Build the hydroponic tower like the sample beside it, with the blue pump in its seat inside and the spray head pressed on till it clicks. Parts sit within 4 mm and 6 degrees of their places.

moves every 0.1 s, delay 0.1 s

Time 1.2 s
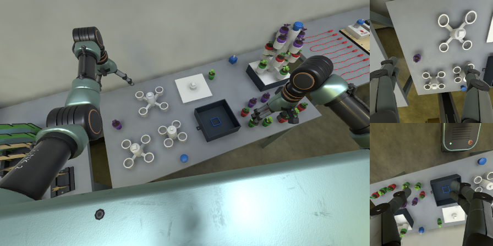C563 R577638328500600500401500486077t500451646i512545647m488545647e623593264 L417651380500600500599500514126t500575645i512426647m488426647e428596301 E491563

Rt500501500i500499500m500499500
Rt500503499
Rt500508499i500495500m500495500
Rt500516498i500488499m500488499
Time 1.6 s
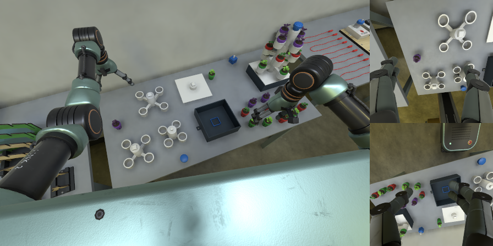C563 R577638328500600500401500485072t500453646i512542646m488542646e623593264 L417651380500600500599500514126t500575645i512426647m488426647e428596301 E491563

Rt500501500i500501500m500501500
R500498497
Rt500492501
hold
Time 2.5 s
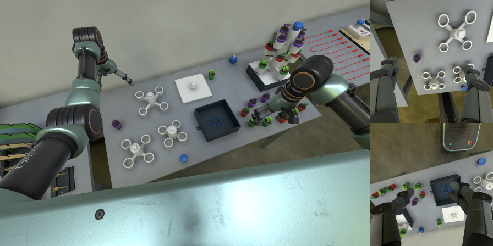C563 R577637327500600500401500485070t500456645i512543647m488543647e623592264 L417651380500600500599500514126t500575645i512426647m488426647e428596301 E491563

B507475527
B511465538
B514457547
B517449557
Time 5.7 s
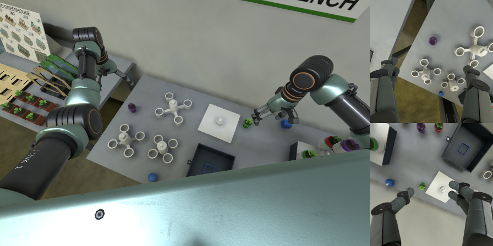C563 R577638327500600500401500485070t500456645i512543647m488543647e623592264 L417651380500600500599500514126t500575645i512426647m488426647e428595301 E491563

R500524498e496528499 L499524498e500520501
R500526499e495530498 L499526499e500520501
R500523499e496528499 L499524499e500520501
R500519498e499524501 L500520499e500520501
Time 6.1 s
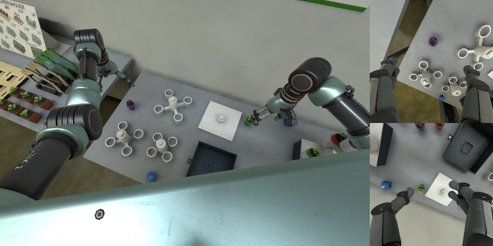C563 R577639327500600500401500485070t500456645i512543647m488543647e622593263 L417652380500600500599500514126t500575645i512426647m488426647e428595301 E491563

R499518498e499522501 L500518498e500520501
R500516498e501520502 L500516498e500519501
R500509499e501513503 L499509499e500514502
R500502499
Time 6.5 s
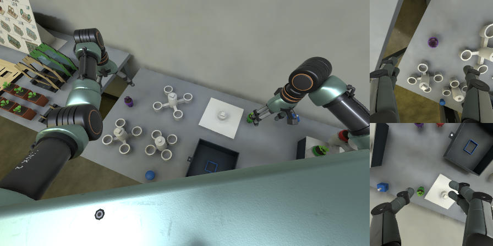C563 R577638327500600500401500485070t500456645i512543647m488543647e623593264 L417651380500600500599500514126t500575645i512426647m488426647e428595301 E491563

L499498499
hold
hold
R502501500500504500500
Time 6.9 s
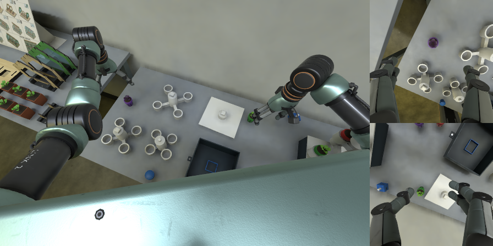C563 R577637327500600500401500485070t500456645i512543647m488543647e623592264 L417650380500600500599500514126t500575645i512426647m488426647e428596301 E491563

R505502502500509500500
R509503505501516500500
R513505507501522500500
R516507509501528500500
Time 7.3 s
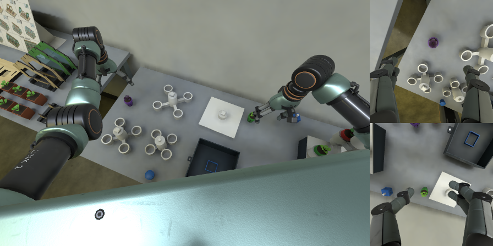C563 R579639329500600500400500502070t500456645i512543647m488543647e624591264 L417650380500600500599500514126t500575645i512426647m488426647e428596301 E491563

R518508511501533500500
R519508512501535501500
R520508511502535501500
R520507511502535501500
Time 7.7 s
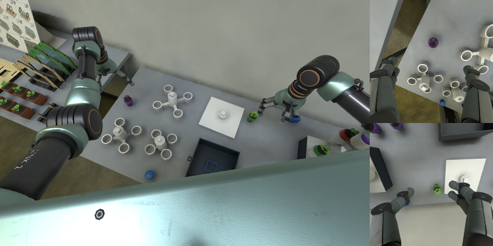C563 R586642334499600501409499541070t500456645i512543647m488543647e626587264 L417650380500600500599500514126t500575645i512426647m488426647e428596301 E491563

R520507511502536501500
R520508511502536502500
R520508510502536502500
R520508510502536502500
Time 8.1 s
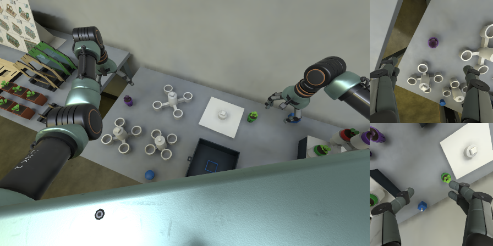C563 R596646340499600505446495584070t500456645i512543647m488543647e628582264 L417650380500600500599500514126t500575645i512426647m488426647e428596301 E491563

R520507509502535501500
R520507509502535501500
R520507509502536502500
R519508508503536502500
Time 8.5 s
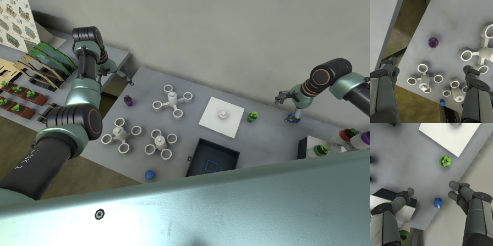C563 R603649344499600507487493599070t500456645i512543647m488543647e629582264 L417650380500600500599500514126t500575645i512426647m488426647e428596301 E491563

R519508507503536502500
R519508507503535502500
R519508507503535502500
R519508507503535502500
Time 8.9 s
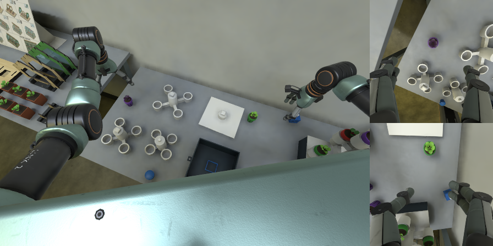C563 R612654348501599511544490589070t500456645i512543647m488543647e628583264 L417650380500600500599500514126t500575645i512426647m488426647e428596301 E491563

R518508506503535502500
R518508506503536502500
R518508506503536501500
R518508505503536501500
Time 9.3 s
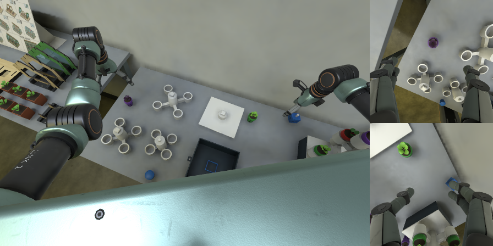C563 R619657351503599514578489562070t500456645i512543647m488543647e627586264 L417650380500600500599500514126t500575645i512426647m488426647e428596301 E491563

R517508505504536501500
R517509505504536501500
R517509505504536501500
R516509504504535501500
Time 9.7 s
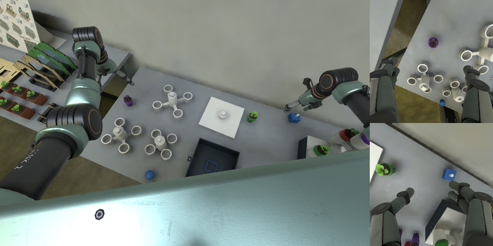C563 R628662354509598515599489509070t500456645i512543647m488543647e624591266 L417650380500600500599500514126t500575645i512426647m488426647e428596301 E491563

R516509504504536501500
R516509504504535500500
R515510504504535500500
R515510504504536500500
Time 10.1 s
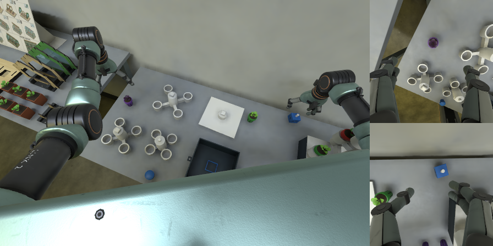C563 R635666356516598514591491459070t500456645i512543647m488543647e620596268 L417650380500600500599500514126t500575645i512426647m488426647e428596301 E491563

R515510503504536500500
R514511503504535500500
R514512503504536500500
R513512504504534499500
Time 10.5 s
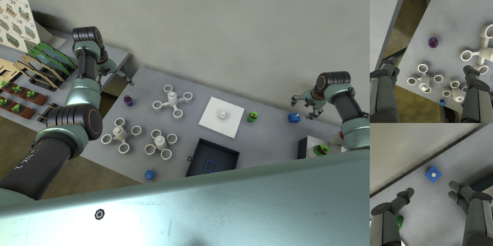C563 R641671357520597511564495423070t500456645i512543647m488543647e615601273 L417650380500600500599500514126t500575645i512426647m488426647e428596301 E491563

R512512503503531499500
R509512502503526499500
R506510502502519499500
R503508501502512499500
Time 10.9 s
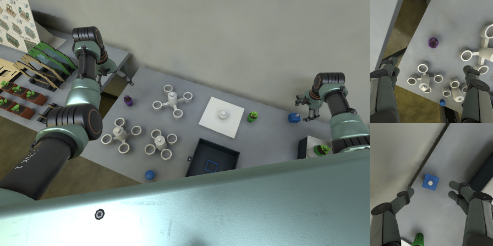C563 R646676359524597505525499403070t500456645i512543647m488543647e609603281 L417650380500600500599500514126t500575645i512426647m488426647e428596301 E491563

R501505500501506499500
R501502498
hold
hold
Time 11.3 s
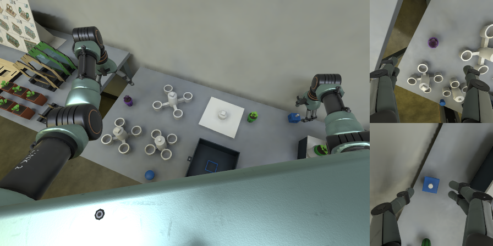C563 R647679359526597503513500401070t500456645i512543647m488543647e606604284 L417650380500600500599500514126t500575645i512426647m488426647e428596301 E491563

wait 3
R499498499
R498498500
hold
R499498499
hold
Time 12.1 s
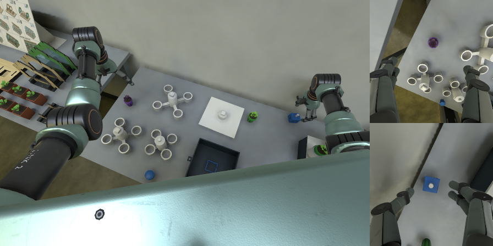C563 R647679360526597503514500401070t500456645i512543647m488543647e606604284 L417650380500600500599500514126t500575645i512426647m488426647e428596301 E491563

hold
R497499498500496501500
R495500498500491501500
R494501497500485501500
R494501496499479501500
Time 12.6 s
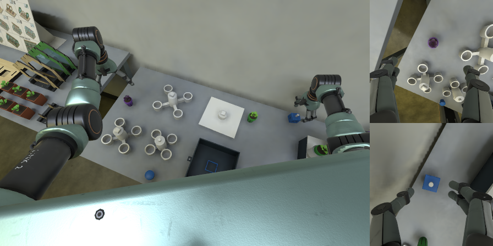C563 R646680359525597505519500402070t500456645i512543647m488543647e607604283 L417650380500600500599500514126t500575645i512426647m488426647e428596301 E491563

R495500496499473502500
R496500495500469502500
R497499495500465502500
R500498496501464501500
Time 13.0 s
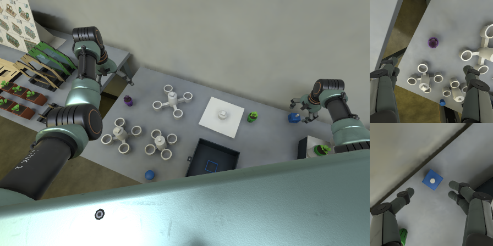C563 R644681358520597511553499415070t500456645i512543647m488543647e610604277 L417650380500600500599500514126t500575645i512426647m488426647e428596301 E491563

R502497497501465501500
R505496498501465500500
R507495500502467500500
R508496501502469499500
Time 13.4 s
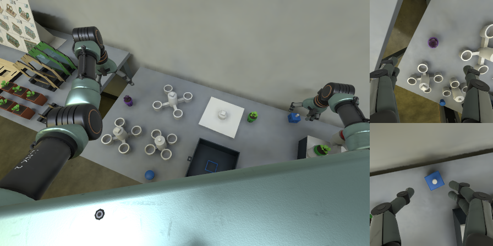C563 R645680358509597521590501456070t500456645i512543647m488543647e614601273 L417650380500600500599500514126t500575645i512426647m488426647e428596301 E491563

R508497501502476499500
R507497503502482499500
R505498502501489500500
R502499501501494500500
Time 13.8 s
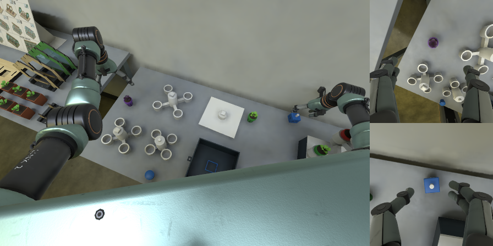C563 R648679359503597525599501484070t500456645i512543647m488543647e616599274 L417650380500600500599500514126t500575645i512426647m488426647e428596301 E491563

hold
R500498499500499499500
hold
hold
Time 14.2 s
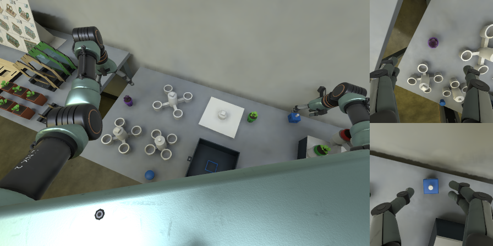C563 R649679360502597526600500490070t500456645i512543647m488543647e616599275 L417650380500600500599500514126t500575645i512426647m488426647e428596301 E491563

R498506499t500504500i500496500m500496500
R498514499500501500500t500505500i500495500m500495500
R498523499t500505500i500495500m500495500
R499527499t500505500i500495500m500495500
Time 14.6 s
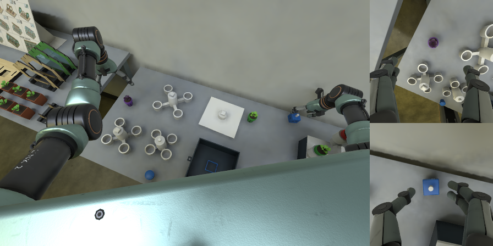C563 R649683360502597525599500490063t500459645i512539647m488539647e614600277 L417650380500600500599500514126t500575645i512426647m488426647e428596301 E491563

R498525499t500505500i500495500m500495500
R499518499t500505500i500495500m500495500
R499510498t500505500i500495500m500495500
R499503498t500505500i500495500m500495500
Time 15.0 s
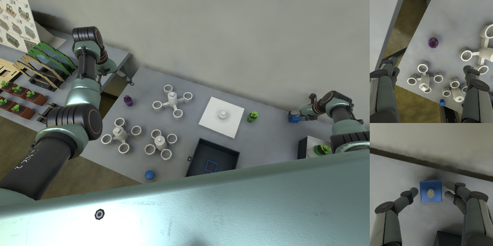C563 R649693360502597525599501489053t500465646i512534647m488534647e608603284 L417650380500600500599500514126t500575645i512426647m488426647e428596301 E491563

Rt500505500i500495500m500495500
Rt500505500i500495500m500495500
Rt500505500i500495500m500495500
Rt500505500i500495500m500495500
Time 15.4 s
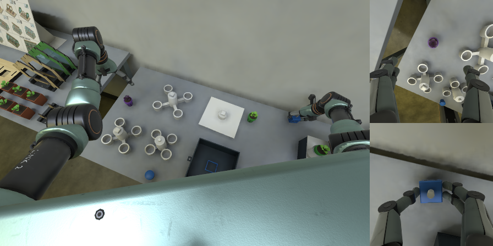C563 R649694360502597525599500489042t500470646i512529647m488529647e607603285 L417650380500600500599500514126t500575645i512426647m488426647e428596301 E491563

Rt500501500i500499500m500495500
Rt500509497i500493498m500493498
Rt500519493i500486496m500486496
Rt500527489i500480493m500481493
Rt500526490
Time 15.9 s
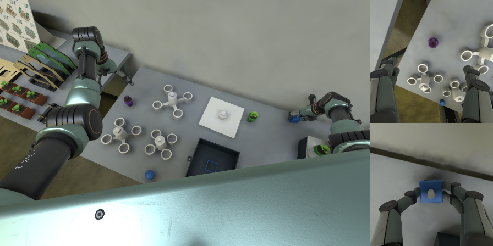C563 R649694359502597525599500489037t500473645i512527646m488527647e607603285 L417650380500600500599500514126t500575645i512426647m488426647e428596301 E491563

R499494498i500480494m500480494
R497489497501498500500
R489483494501490500500m500480494
R479480492501482500500
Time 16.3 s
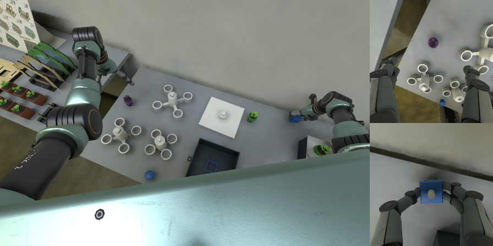C563 R648692359502597526600500492036t500473645i512527646m488526646e608603282 L417650379500600500599500514126t500575645i512426647m488426647e428596300 E491563

R467475492500473499500
R456472493500467499500
R447469494500464500500
R444468494500464501500
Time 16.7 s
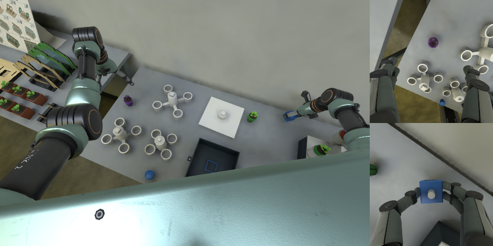C563 R633682356493597525595499531036t500473645i512526646m488526646e615602270 L417650380500600500599500514126t500575645i512426647m488426647e428596301 E491563

R443467493500464501500
R442467491500464501500
R444468489500466501500
R450472489500470501500
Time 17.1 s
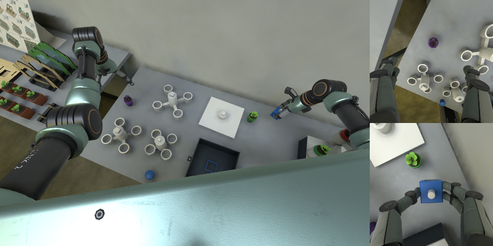C563 R610670353482597518568499573036t500473645i512526646m488526646e619598265 L417650380500600500599500514126t500575645i512426647m488426647e428596301 E491563

R459477489500474501500
R469482491500480501500
R481489493500488501500
R490494495500494501500
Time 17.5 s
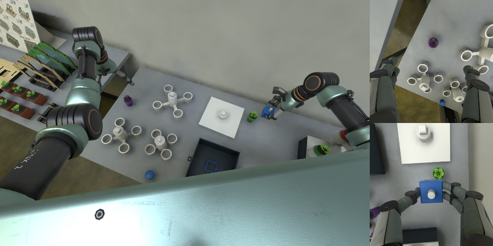C563 R596662350477597511543500590036t500473645i512526646m488526646e620598264 L417650380500600500599500514126t500575645i512426647m488426647e428596301 E491563

R496497497
hold
R500498499500500500500
hold
B499501500
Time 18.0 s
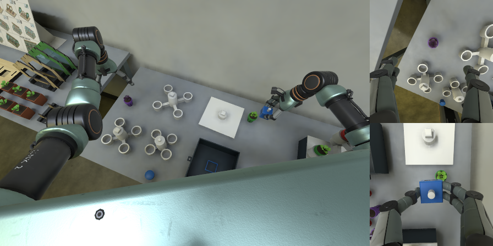C563 R593661349475596510538500593036t500473645i512526646m488526646e620598264 L417650380500600500599500514126t500575645i512426647m488426647e428596301 E491563

B495508499
B488521498
B483532497
B482533497
